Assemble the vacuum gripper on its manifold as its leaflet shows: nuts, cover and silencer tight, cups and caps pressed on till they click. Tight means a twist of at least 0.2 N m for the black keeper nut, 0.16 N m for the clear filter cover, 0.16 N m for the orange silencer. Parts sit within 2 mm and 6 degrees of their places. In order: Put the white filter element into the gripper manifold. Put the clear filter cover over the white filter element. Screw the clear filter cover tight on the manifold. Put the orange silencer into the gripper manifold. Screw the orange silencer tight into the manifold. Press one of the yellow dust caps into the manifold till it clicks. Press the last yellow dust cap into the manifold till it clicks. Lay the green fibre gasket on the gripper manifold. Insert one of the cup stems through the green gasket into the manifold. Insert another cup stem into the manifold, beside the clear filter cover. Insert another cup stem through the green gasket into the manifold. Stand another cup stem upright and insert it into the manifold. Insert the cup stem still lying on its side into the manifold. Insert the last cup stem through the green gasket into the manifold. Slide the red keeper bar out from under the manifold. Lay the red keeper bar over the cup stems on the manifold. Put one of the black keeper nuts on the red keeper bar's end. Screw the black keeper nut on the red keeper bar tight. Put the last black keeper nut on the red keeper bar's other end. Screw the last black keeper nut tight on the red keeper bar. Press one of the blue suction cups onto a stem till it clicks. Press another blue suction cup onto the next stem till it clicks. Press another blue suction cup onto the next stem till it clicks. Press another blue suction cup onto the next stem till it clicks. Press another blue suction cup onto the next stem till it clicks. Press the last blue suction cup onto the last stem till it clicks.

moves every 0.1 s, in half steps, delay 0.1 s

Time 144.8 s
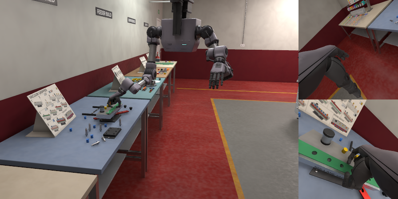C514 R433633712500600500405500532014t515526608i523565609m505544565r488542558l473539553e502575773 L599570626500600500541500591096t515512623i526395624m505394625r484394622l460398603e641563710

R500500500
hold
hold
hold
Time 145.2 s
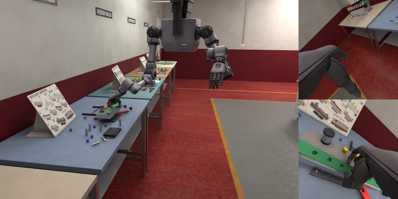C514 R433633712500600500405500532014t515526608i523565609m505544565r488542558l473539553e502575773 L599570626500600500541500591096t515512623i526395624m505394625r484394622l460398603e641563710

hold
hold
hold
R500502500
R500506500
hold
R500500500
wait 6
R500500503
hold
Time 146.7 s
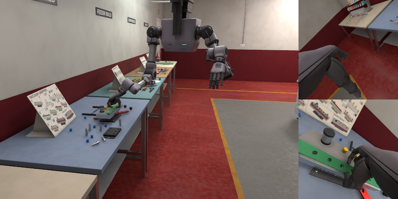C514 R433633712500600500405500532014t515526608i523565609m505544565r488542558l473539553e502575773 L599570626500600500541500591096t515512623i526395624m505394625r484394622l460398603e641563710

R497502503
R496502501
R497502497
R499500496
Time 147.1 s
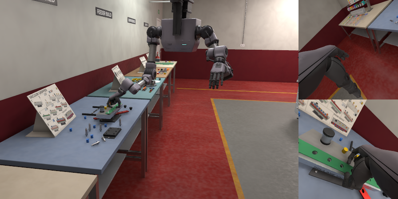C514 R433633713500600500405500532014t515526608i522565609m505544565r488542558l473539553e501575773 L599570626500600500541500591096t515512623i526395624m505394625r484394622l460398603e641563710

R502500496
R504500496
R506502497t502505499i500495498l500501499
R506502500
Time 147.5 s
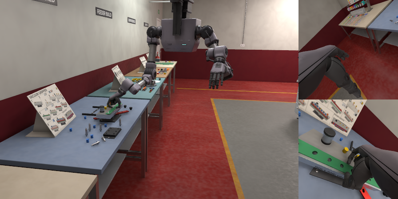C514 R433634712500600500405500532014t515526608i523565610m505544565r488542558l473539553e502575772 L598570626500600500541500591096t515512623i526395624m505394625r484394622l460398603e641563710

R506502503
R503502503
R500504503
hold
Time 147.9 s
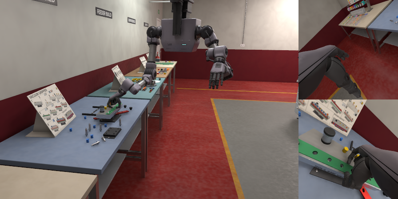C514 R434634712500600500405500532013t516527609i523566610m505544565r488542558l472540552e502575773 L598570626500600500541500591096t515512623i526395624m505394625r484394622l460398603e641563710

R499500499
hold
hold
hold
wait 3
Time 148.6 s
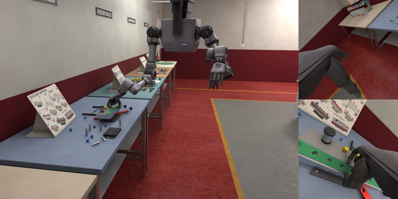C514 R433634712500600500405500532014t516526609i523565610m505544565r488542558l472540552e502575772 L599570626500600500541500591096t515512623i526395624m505394625r484394622l460398603e641563710

hold
R500500500500498500500t500502500i500497499
Rt499500500i500499500
R500500500500496500500t500499500i500501500
R500500500500494500500
R500500500500494500500t500498500i500502500
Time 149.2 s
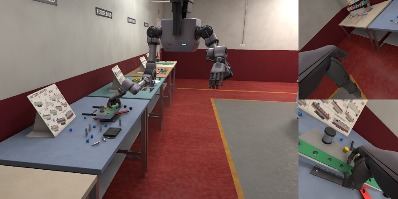C514 R433634712500600500405500530014t515526609i523565610m505544565r488542558l472540552e502575773 L598570626500600500541500591096t515512623i526395624m505394625r484394622l460398603e641563710

R499500501500496500500t500496500i500505500m500499504r500499503l500499503
R499500501500496500500t500497500m500500506r500499505l500499505
R500500500500496500500m500499507r500499506
R501492501m500500505r500499505l500499504
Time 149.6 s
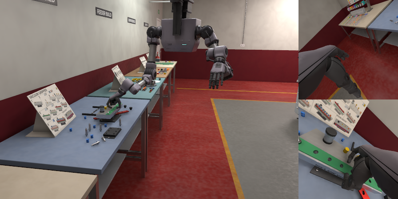C514 R433634712500600500404500526020t516523609i523570610m505544569r489541561l473539555e502575774 L598570626500600500541500591096t515512623i526395624m505394625r484394622l460398603e641563710

R501484501500498500500t500499500i500501500m500500504l500499503
R500474500t500495500i501505500r500500502
R500470500t500492501i501508501r500500501
R501472499t500490505i501510505l500500501
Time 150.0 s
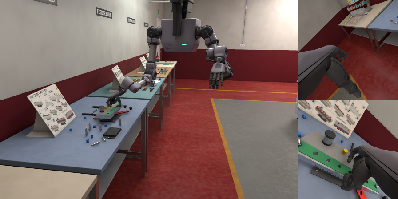C514 R433630712500600500403500525024t516520609i523573610m505544574r489540565l473538559e502576775 L599570626500600500541500591096t515512623i526395624m505394625r484394622l460398603e641563710

R500480500t500492506i501508507
R500490500i500505506
Rt500497503i500502503
hold
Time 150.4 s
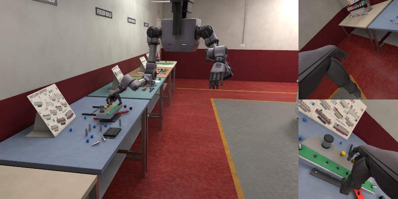C514 R433626712500600500403500525038t515510615i524583617m505544574r489540566l473538560e502576775 L599570626500600500541500591096t515512623i526395624m505394625r484394622l460398603e641563710

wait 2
Rt500498502i500503503
Rt500492506i501510507
Rt500484507i501513507
Rt500483505i501514504
Rt500487501
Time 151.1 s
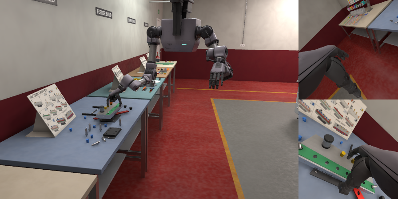C514 R433626712500600500403500525057t515498623i525596625m505544574r489540566l473538560e502576775 L599570626500600500541500591096t515512623i526395624m505394625r484394622l460398603e641563710

Ri501507499
hold
hold
Rt500499500i500501500
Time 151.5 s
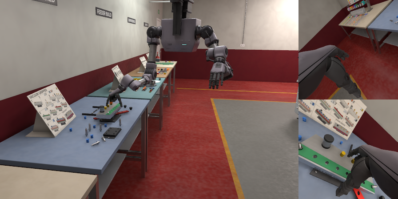C514 R433626712500600500403500525070t515489623i526604625m505544574r489540566l473538560e502576775 L599570626500600500541500591096t515512623i526395624m505394625r484394622l460398603e641563710

R500494500t500508501i499492501
R500482500t500512501i499488501
R500468500t500514501i499487501
R500456500t500512500i499489500
R500454500t500511500i499490500
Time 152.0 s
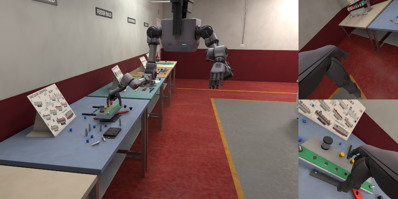C514 R433623712500600500403500525054t515499624i525593625m505544574r489540566l473538560e503576775 L599570626500600500541500591096t515512623i526395624m505394625r484394622l460398603e641563710

R500464500t500512500i499489500
R500478500t500512500i499489500
R500490500t500511500i499489500
Rt500509500i499489500
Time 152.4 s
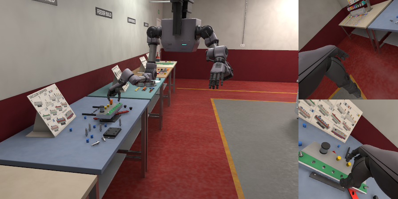C514 R433616712500600500403500525034t515513624i523580626m505544574r489540566l473538560e503575774 L599570626500600500541500591096t515512623i526395624m505394625r484394622l460398603e641563710

Rt500507500i499489500
Rt500507500i500495500
Rt500502500i500496500
Rt500503500 B502501500
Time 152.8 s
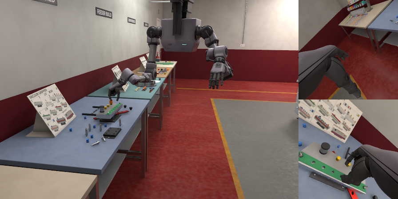C514 R433615712500600500403500525018t515523624i522567626m505544574r489540566l473538560e502575774 L599570626500600500541500591096t515512623i526395624m505394625r484394622l460398603e641563710

Rt500500499 B507504500
Rt500505499i499494499m500500498r500500499l500500498 B514507500
Rt500501500i500499500m500499500r500500501l500499500 B520511500
Ri500498499m500499500r500500501l500499500 B526514500
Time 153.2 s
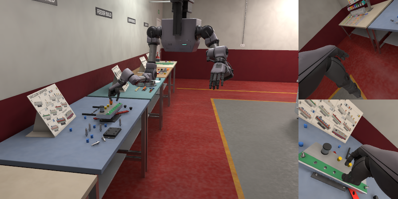C514 R434615710500600500403500525014t515526624i522565626m505544574r489540566l473538559e503575771 L599570623500600500541500591096t515512623i526395624m505394625r484394622l460398603e641563707

Rt500500501i500503501m500500501r500500501l500500501 B532517499
Ri500502500 B538519499
B543522499
B547525500
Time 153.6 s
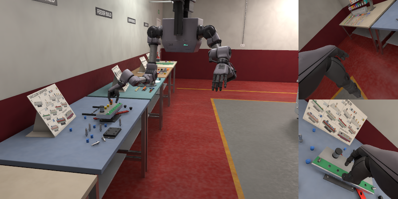C514 R434615698500600500403500525013t515526624i522565626m505543574r489540566l473537559e504575757 L599570611500600500541500591096t515512623i526395624m505394625r484394622l460398603e642563692

B552528500
B555529500
B559531499
B562533499
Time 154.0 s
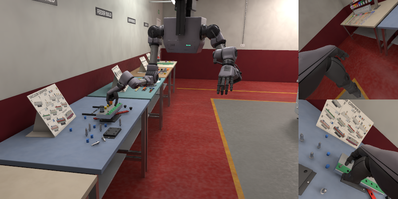C514 R436615672500600500403500525013t515527625i522566625m505544574r489540566l473537560e505575734 L601570585500600500541500591096t515512623i526395624m505394625r484394622l460398603e643563669

B565534499
B567535499
B568536499
B569537499
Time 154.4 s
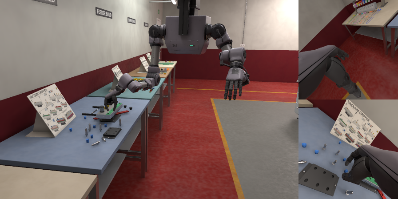C514 R437615643500600500403500526013t515527625i522566625m505544574r489540566l473537560e507575704 L602570555500600500541500591096t515512623i526395624m505394625r484394622l460398603e645563639

B569536500
B567535500
B566535499
B564534499
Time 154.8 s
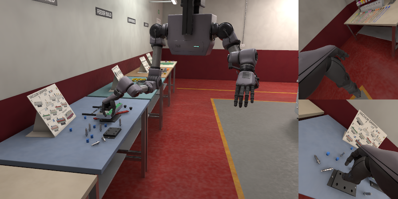C514 R439615611500600500403500526013t515527625i522566625m505544574r489540566l473537560e508575672 L604570523500600500542500591096t515512623i526395624m505394625r484394622l460398603e647563607

B562532499
B559531499
B555529499
B551527500
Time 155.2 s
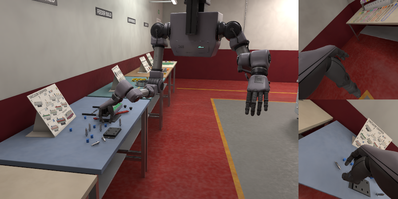C514 R440615582500600500403500526013t515527625i522566625m505544574r489540566l473537560e510575643 L605570494500600500542500591096t515512623i526395624m505394625r484394622l460398603e648563578

B547525500
B541522500
B536519499
B531516499
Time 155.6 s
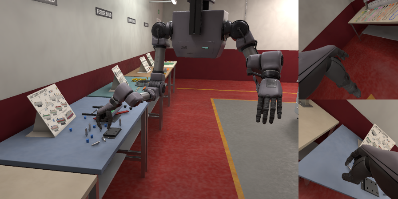C514 R442615560500600500404500526013t515527625i522566625m505544574r489540566l473537560e511575621 L606570472500600500542500591096t515512623i526395624m505394625r484394622l460398603e649563556

B525513500
B519510500
B513507500
B507503500
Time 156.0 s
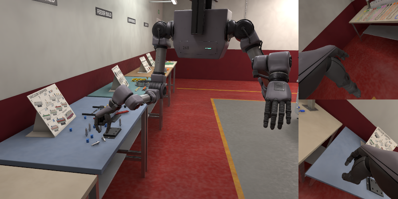C514 R442615549500600500404500526013t515527625i522566625m505544574r489540566l473537560e512575609 L606570460500600500542500591096t515512623i526395624m505394625r484394622l460398603e650563543

hold
hold
hold
hold
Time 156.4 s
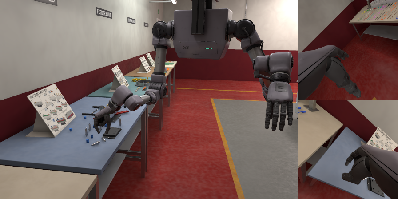C514 R442615546500600500404500526013t515527625i522566625m505544574r489540566l473537560e512575607 L606570458500600500542500591096t515512623i526395624m505394625r484394622l460398603e650563541

hold
hold
R498500513507496499500
R495500530517490500500
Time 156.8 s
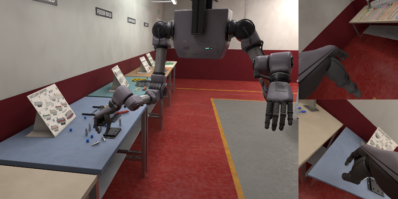C514 R442615546500600500403500526013t515527625i522566625m505544574r489540566l473537560e512575607 L606570458500600500542500591096t515512623i526395624m505394625r484394622l460398603e650563541

R492508555531482501500
R491518575542476501500
R491536589551472504500
R489552596558470508500
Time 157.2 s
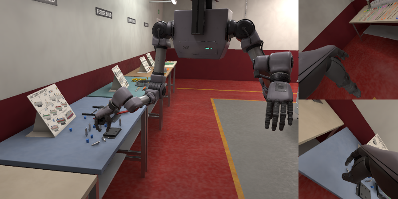C514 R440617559498597524401495512013t515527625i522566625m505544574r489540566l473537560e511576612 L606570458500600500542500591096t515512623i526395624m505394625r484394622l460398603e650563541

R492566599561470511500
R492574599562470516500
R493576597558472520500
R494574592550474521500
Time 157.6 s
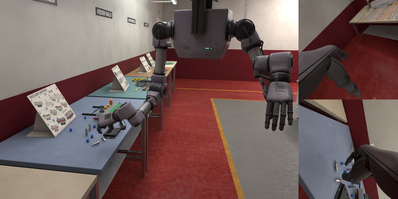C514 R438630581480577560402486486013t515527625i522566625m505544574r489540566l473537560e513577622 L606570458500600500542500591096t515512623i526395624m505394625r484394622l460398603e650563541

R492566576536480518500
R493558559527486513500
R495540535514494509500
R495524518
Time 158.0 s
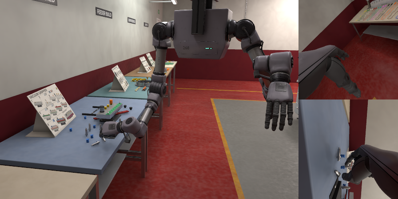C514 R436643596464557574407481470013t515527625i522566625m505544574r489540566l473537560e513577627 L606570458500600500542500591096t515512623i526395624m505394625r484394622l460398603e650563541

R497510506500500500500
hold
hold
R498504504
R496508510
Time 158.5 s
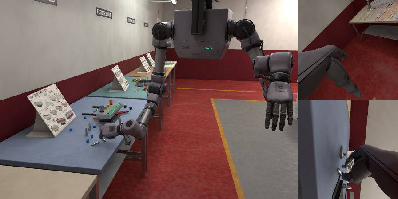C514 R435645598463556574407480469013t515527625i522566625m505544574r489540566l473537560e512577627 L606570458500600500542500591096t515512623i526395624m505394625r484394622l460398603e650563541

R490512518
R488518522
R487520524
R488518522
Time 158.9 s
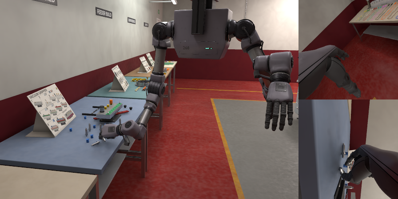C514 R434647601463556574407480469013t515527625i522566625m505544574r489540566l473537560e511577628 L606570458500600500542500591096t515512623i526395624m505394625r484394622l460398603e650563541

R490514518
R494510514
hold
R500502503
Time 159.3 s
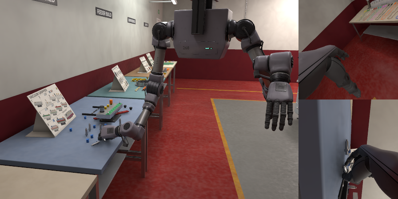C514 R432650605463556574407480469013t515527625i522566625m505544574r489540566l473537560e509577629 L606570458500600500542500591096t515512623i526395624m505394625r484394622l460398603e650563541

Rt501502500
Rt501505500i500496500
Rt501505500
Rt501505500i500496500
Rt501505500i500496500
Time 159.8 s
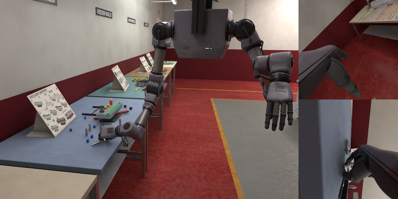C514 R432650605464556574407480469007t515532624i522562625m505544574r489540566l473537560e509577629 L606570458500600500542500591096t515512623i526395624m505394625r484394622l460398603e650563541

Rt500505500i499496500
Rt500505500i500496500
Rt500505500i500495500
Rt501503499i500497499r500500499
